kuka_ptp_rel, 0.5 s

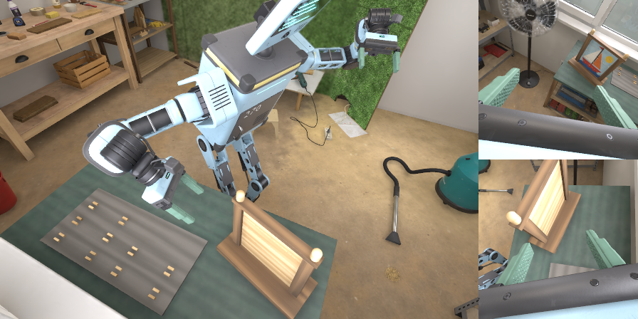R joints -38 71 91 108 -67 88 -32, 351 -532 386, 52 39 -76, 61 -80 1, 80. L joints 88 66 -17 124 -74 77 11, 420 243 526, 54 -69 -48, -77 -64 5, 110. Torso joints 447. Base. Camera 688 -727 930, -49 51 -71, 70 71 3

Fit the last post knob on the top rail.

END
